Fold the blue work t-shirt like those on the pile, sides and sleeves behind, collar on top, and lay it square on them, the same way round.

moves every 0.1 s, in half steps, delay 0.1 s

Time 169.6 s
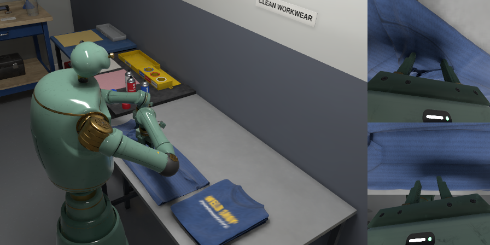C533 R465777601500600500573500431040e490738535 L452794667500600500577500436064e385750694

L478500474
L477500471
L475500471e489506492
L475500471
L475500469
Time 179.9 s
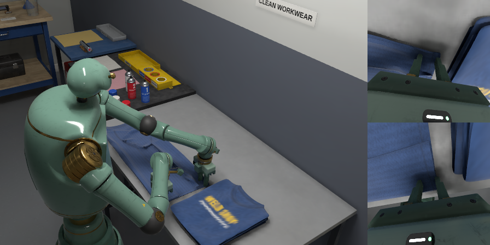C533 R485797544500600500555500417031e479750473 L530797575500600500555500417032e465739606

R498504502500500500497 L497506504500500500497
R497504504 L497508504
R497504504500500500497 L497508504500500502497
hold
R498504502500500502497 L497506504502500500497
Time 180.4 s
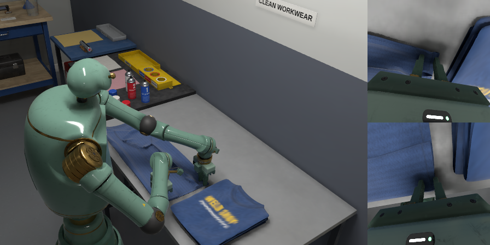C533 R484797545501600500555499417024e479750474 L530797575500600499555500417024e464739607

R497504504 L495506505
R497504504502500500497 L495508505500500500497
R495504503
R495504503500500500497 L497506506500500502497
hold
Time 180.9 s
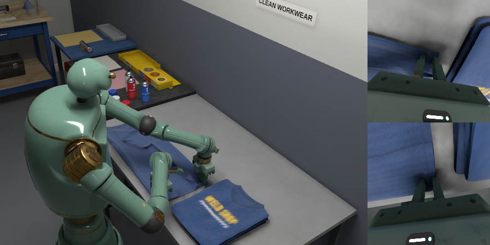C533 R484797545501600500555500417017e479750474 L529797575500600499555499417018e464740607

R497504504500500502496 L497508506502500500496
R497504504 L495508505
R497504504500500500497 L495506505502500500497
R497504504 L497508506
R497504504502500500497 L497508506500500502497
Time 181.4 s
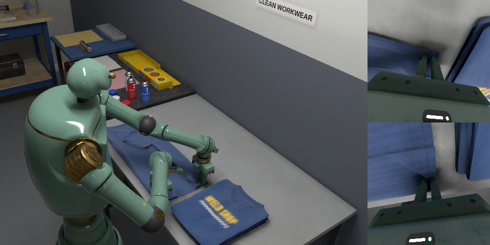C533 R484797546500600500555499417012e479750475 L529797576500600500555500417012e464740608

R497504504
R497504504500500502497 L497508506500500502497
R495504503
R497504504500500500504 L497506506500500500504
R498504502 L495508505
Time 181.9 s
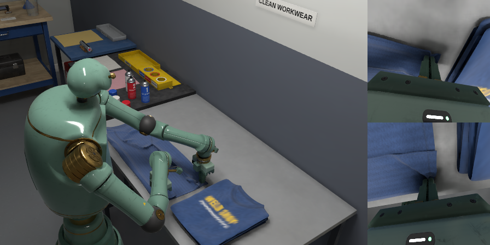C533 R483797547500600500555500417002e479750475 L529797576500600499555500416003e463740608

R498504502500500500495 L495508505502500500495
R497504504
L497508504
R498504502
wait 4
R498496500 L497498504
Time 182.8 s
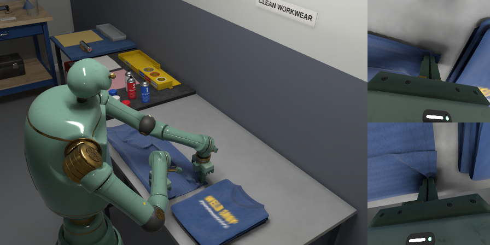C533 R483797547501600500555499417002e479750476 L528797577500600500555500416002e463741609

R498486500 L497490504
R500478500 L497480504
R500470500 L500470502
R498468498500500502500 L500466500500498500500
R498466498 L500466500
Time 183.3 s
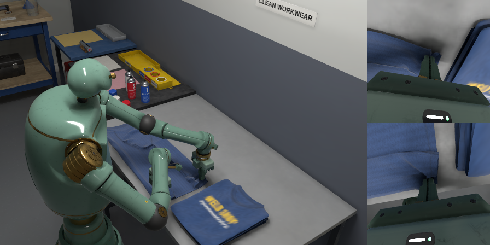C533 R483792547500600500555500417002e481748476 L528793578500600500555500417002e463740610

R500466498 L500466500
R500468500 L500468500
R498474500 L500472500
R498480500 L500478500
R500488500 L500488500
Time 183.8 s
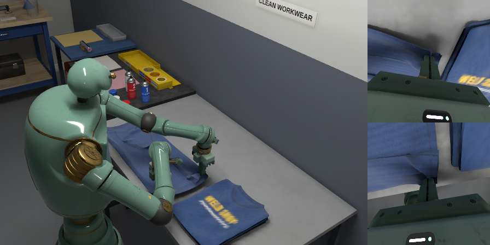C533 R483784547500600500555500417002e486742476 L528785578500600500556500417002e464738612

R500494500
hold
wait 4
R500490498 L500488498
R501478496 L501478496
R501470496e511484498 L503468494
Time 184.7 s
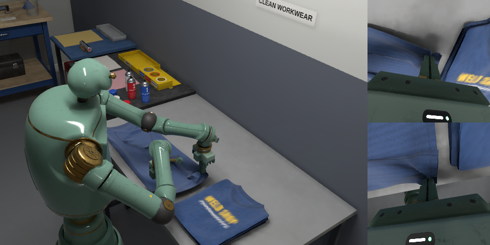C533 R483781547500600500555500417002e487740476 L529782577500600500556500417002e465738612

R501466494 L503466494
R503462492 L503462492
R503460492 L503458492
R506458491 L506456491
R506454489500502500500 L508452489
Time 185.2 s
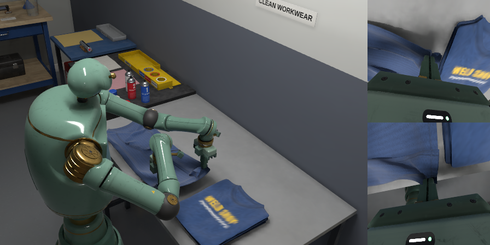C533 R484772545500600500555500417002e491734475 L530773576500600500556500417002e467733611

R506452489 L506452487500502500500
R506450487e516462491 L506448487
R508450487 L508450487
R509452485 L509450485
R511452486 L509450483500500498500
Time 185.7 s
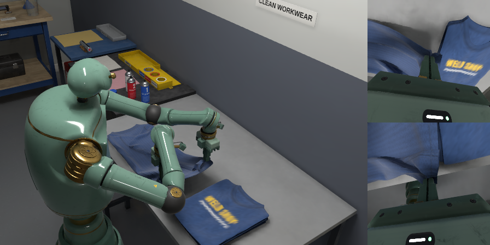C533 R486759542500600500555500416002e496723473 L532760573500600500555500416002e471726609

R509452483 L511450484
R509454483 L511452484501500496500
R511456484e505466485 L511454484e514458490
R511458482e503472484 L509458481503500496500e512458490
R511462482 L511460484
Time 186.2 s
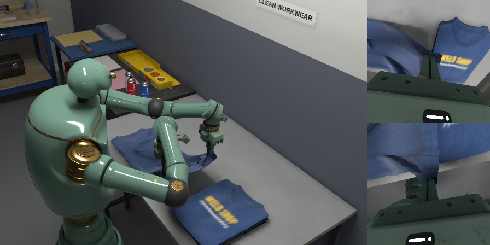C533 R489747538500600501555501416002e499712469 L535748568502600501555500417002e475716606

R509466483 L511464484500500498500
R509470485 L511466486500500498500
R508474487 L508472487501500496500
R508476489 L506478489
R503484492 L503486492
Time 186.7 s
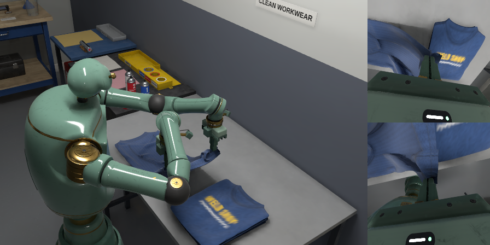C533 R491739534500600501555501416002e499705465 L538740564504600502555500417002e477708601

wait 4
L498498500
hold
hold
L500498500502500500500
hold
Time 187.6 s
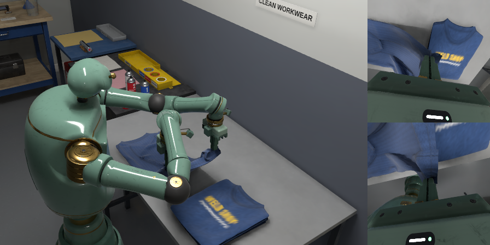C533 R492738533500600500555501416002e499703464 L538739564504600502555499417002e477706600

B500501500
B498506500
B495514500
B492523500
B489531500
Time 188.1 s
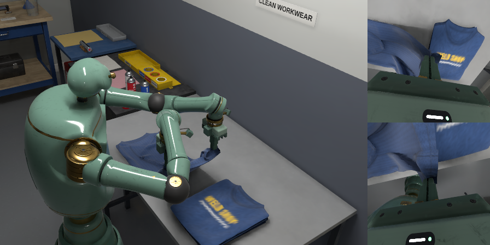C533 R491738535500600501555501416002e497703466 L537739566504600503555501417002e476706602

B486538500
B485543500
B483548500
B482552500
B481554500
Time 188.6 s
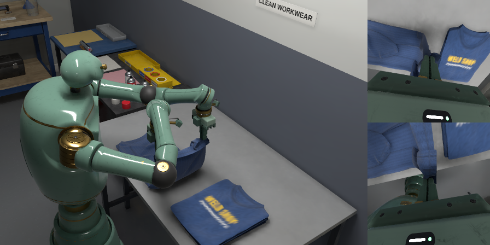C533 R480738553500600501555501416002e487703485 L526739584504600503555500417002e465706620

B481554500
B481552500
B483549500
B485544500
B486538500
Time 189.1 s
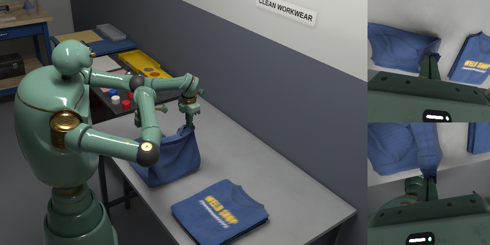C533 R464738579500600500555500416002e472703509 L511738610504600503555500417002e450706645

R500500498 B489531500
B492524500
B495516501
hold
hold
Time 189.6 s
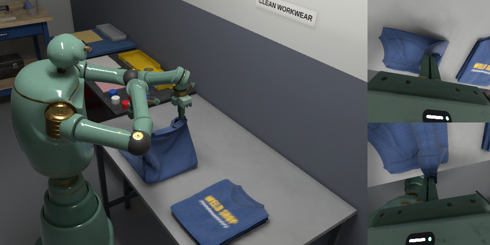C533 R456738593500600500555500416002e464703523 L503738624504600503555500417002e442706659

hold
hold
hold
hold
hold
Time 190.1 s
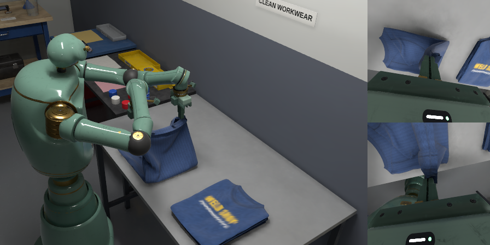C533 R456738593500600500555501416002e464703524 L503738624504600503555500417002e442706659

hold
hold
hold
hold
hold
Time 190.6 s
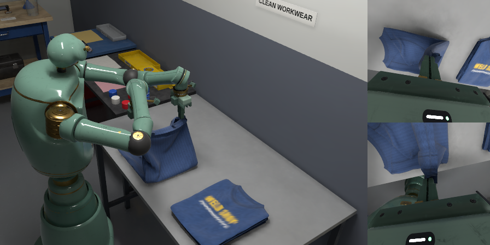C533 R456738593500600500555501416002e464703524 L503739624504600503555500417002e442706659

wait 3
R493508507 L495506507
R487516514498500500500 L489516516498500500500
R484522521498500498500 L486524524496500499500
R483524525498500498500 L485526526496500501500
R479526525498500498500 L483528527496500501500
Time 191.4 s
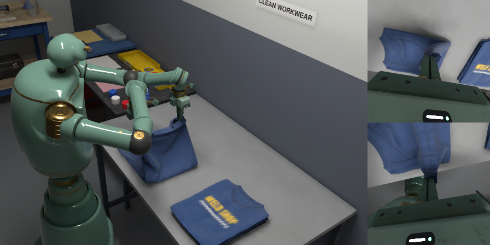C533 R455741595500600499555499416002e464705526 L501741626505600502555499417002e441710664

R477530526496500497500 L481530529496500501500
R476532530 L480534531496500501500
R476534532496500497500e500528543 L480536533496500501500
R474538532496500497500 L477538535494500501500
R474540534496498497500 L475540536494500499500
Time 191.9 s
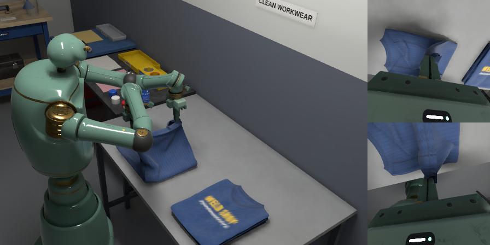C533 R449749603502600496555496416002e465709536 L497750634504600498555496417002e438719674

R475540536496498497500 L475542536494500499500
R473542538496500497500 L475544538496500499500
R473544538496500497500 L473544538496500499500
R473544538498500498500e483540548 L473546538496500497500
R473546538498500498500 L473546538496500497500
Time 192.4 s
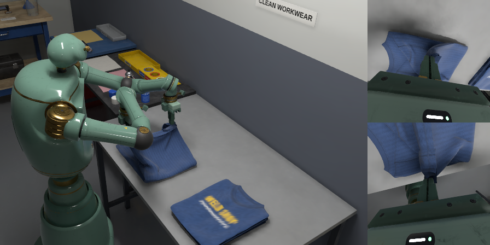C533 R443761612505600492555491417002e464716549 L490761644505600493555491417002e430730686

R473546538497500495500 L473546538496500497500e457548525
R473546538497500495500 L475546536496500497500
R473544536496500497500 L475546536496500497500
R476544534498500498500 L476544534496500497500
R478542533498500498500e473536536 L476544534
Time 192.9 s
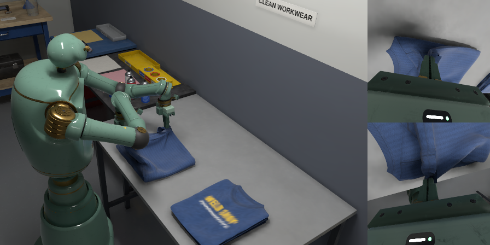C533 R436773622507599488555486417002e458725562 L484774653507599489555487418002e419742693

R476540530498500498500e470536533 L478542533498500498500
R478538531498500498500 L480540531496500497500
R479536529 L481536529
R481534527498500498500 L481534527
R483530525 L484530523498500498500
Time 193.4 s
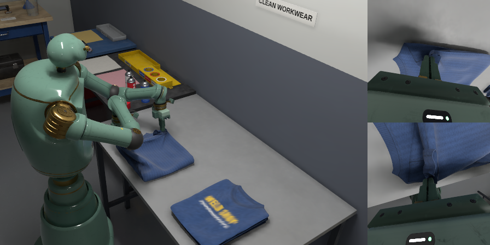C533 R431784630509599486554484418002e451733570 L478785662509599486555484418002e408749697

R484528523 L484528521
R484524520 L484524521
R487520518 L487520518
R492510511 L492512511
hold
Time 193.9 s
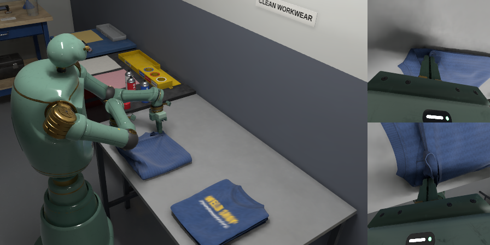C533 R427791636510598485554482418002e445737576 L475791667510598485555482418002e402752700

hold
hold
hold
hold
R500500500500500500514 L500498498500500500514
R500500500500500500512 L500498498500500500512
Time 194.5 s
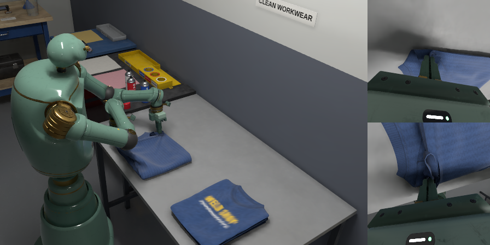C533 R427792637510598486554483418002e445738576 L474793668510598486555482418002e401752701

L498500500
hold
hold
hold
R500496500500498500510 L500496500500502500510
R500492502e500502502 L498492500
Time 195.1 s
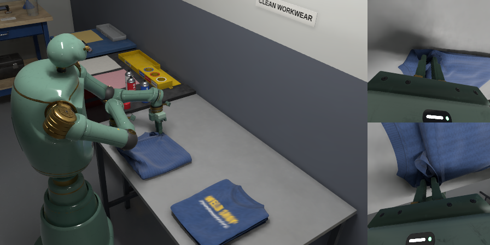C533 R427792637510598486554483418014e445738576 L474793668510598486555482418014e401752701

R498488502500500500532 L496488499500500500530
R500488502 L496488497
R502488502 L496488497
R504490503500500500522 L496490497500500502522
R506494501 L497492495e501502494
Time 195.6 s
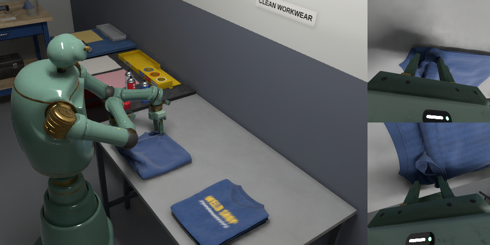C533 R427790637510599486554483418046e445737577 L473790668510598486554482418046e401751702

R506500499500500500507 L497498493500500500507
R505506497 L497506493
R500510498 L498510498
R500510500 L500510500
R498510500 L500510500
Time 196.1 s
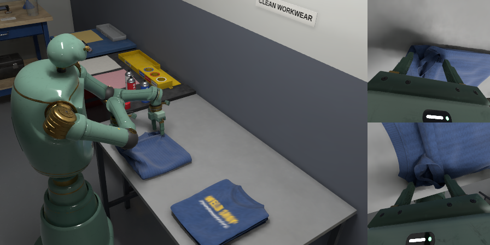C533 R428790637509599486554483418075e445737577 L473791667509598485554483418075e401752700

R498512500 L500512500
R500512500 L498512500
R500512500 L498510500
R500510500500500500493 L500510500502500500493
R498508502 L500506502
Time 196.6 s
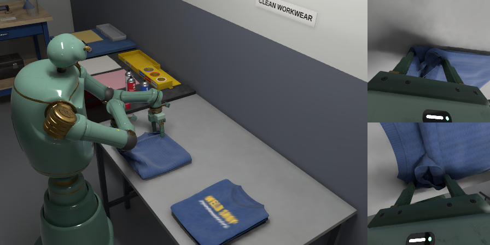C533 R428793637509598486554483418075e444739576 L473794667509598485554483418075e400753700

R495504505500500500490 L497502506500500500492
R493500507 L495500507
R492500509500500500490 L492500509500500500492
R495500507 L493500507
R495498507500500500494 L495498507500500500493
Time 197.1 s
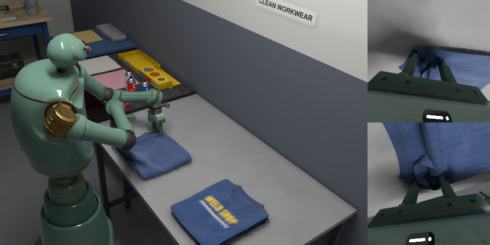C533 R427794639509598485554482418051e443739578 L472795668509599486554483418052e400753700

R495498507 L495498507
R495498507 L495498507
hold
hold
hold
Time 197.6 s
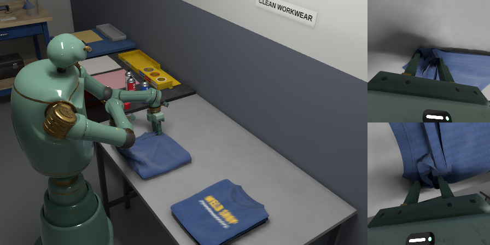C533 R426794640509598485554482418045e442739580 L471795670509599486554483418045e398753702

hold
hold
L498498502
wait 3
L500502500
R500504500 L500504500
R500508500 L498506498
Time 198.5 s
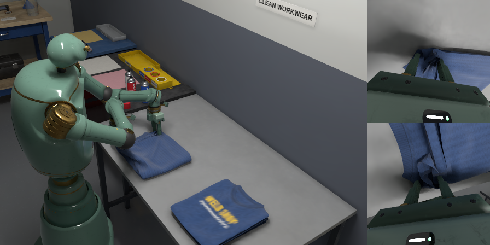C533 R426794640509598485554482418045e442739580 L471795670509599486555483418045e398753702

R498508498 L500508498
R500506498502500498500 L500508498
R500506498 L500508498
R500506498 L500508498500500498500
L500508498
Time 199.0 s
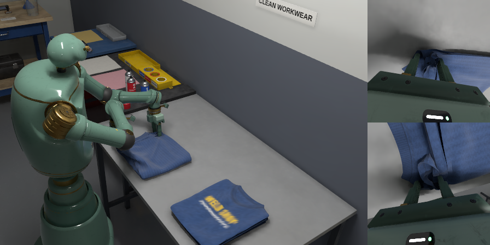C533 R426796640510598486554483418045e441740579 L471797670509599486555483418045e398754701

R500506500
hold
R502506498500500502497 L500508498498500500497
hold
R503506496500500500495 L501506496498500500497
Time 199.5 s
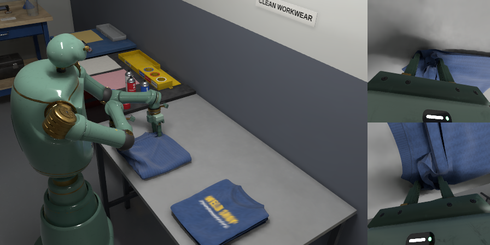C533 R426796640510598486554483418045e441740579 L471797670510599486554483418042e398754701

hold
R503504496502500500497 L503506496500500500497
R503506496
R503506496500500502497 L501506496500500500497
R503506496 L501508496
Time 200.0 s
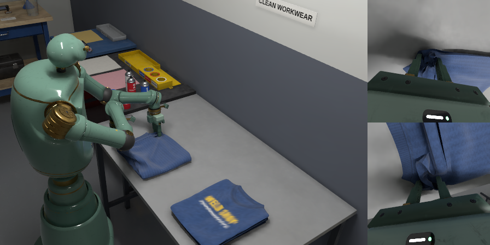C533 R426796639510598486554483418037e441741578 L471797669510598486554483418036e398754701

R503506496502500500497 L501506496500500500497
R503506496502500500500 L503506496
R503506496502500500497 L503508496500500502497
L501508496
R503506496500500500496 L501506496500500500497
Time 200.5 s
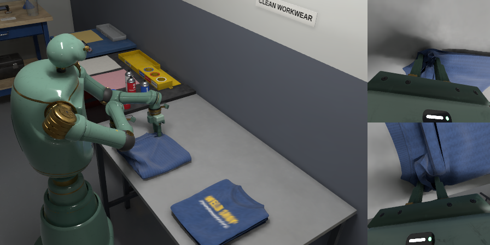C533 R427796639510598486555482418029e442740578 L472797669510598486554482418029e398754700

hold
R503506496500500502497 L500508498500500502497
L500508498
R503506496502500500497 L500508498502500502496
R503506496 L501508496
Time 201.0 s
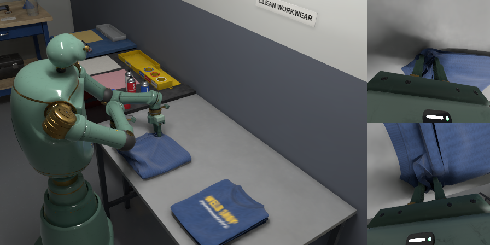C533 R427796638510598485555482418023e442740577 L472797668510598485554482418024e399754700

R503506496500500500497 L500508498502502500496
R505508497 L500508498
R503506496500500502496 L500508498500500502496
R503506496
R505506497502500500496 L500508498500500502496
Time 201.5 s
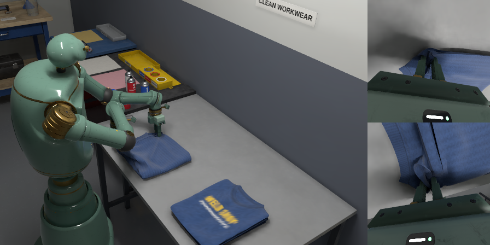C533 R428796637510598485555482418015e443740577 L473797667510598485554482418016e399754699

L501508496
R503506496500500500497 L501508496502500500496
R503506496 L501508496
R503506496500500500497 L501510496500500502497
R503506496 L501508496500500502500
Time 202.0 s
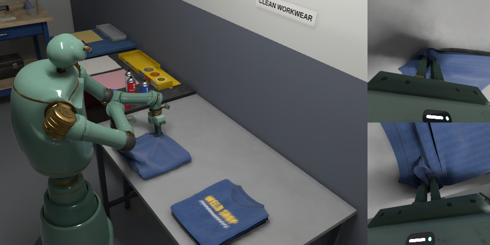C533 R428796637510598485555482418009e443740576 L473797667510598486554482418012e400754699

R505506497 L501508496500500500497
R505506495
L500508498
L503508496
R503506496500500502490
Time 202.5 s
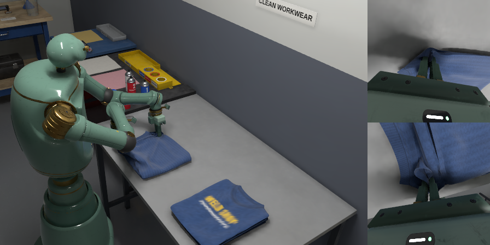C533 R428796636510598486555482418006e443740575 L473796666511598485554482418007e400754699

hold
R503508496
R502508498
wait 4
R502506498
R502498498e510478500 L500500500e504482511
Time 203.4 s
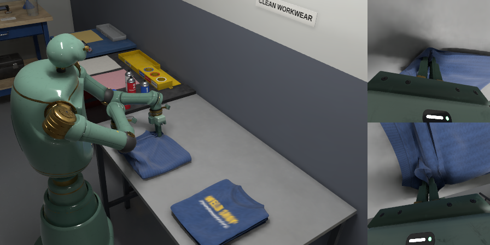C533 R428796636510598486555483418005e444740575 L474796666510598485554482418007e400754698

R502484498500500500500e519438506 L500484500e506452523
R502466498e521408510 L500464500e507428528
R500450498e518396511 L498448500e508418526
R498444500e512400510 L498444500e508420522
R498450500e504412509 L500450500e505428515
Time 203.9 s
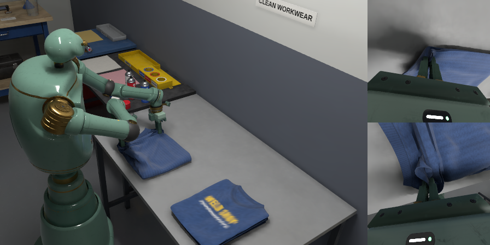C533 R429789636511598486555482418004e448724577 L474790666510598486554482418006e402741704

R500456500e501420508 L500456500e504434509
R498466500e497428508 L498466500e501440504
R498480500e496444509 L498482500e502452502
Re499470506 Le502478502
hold
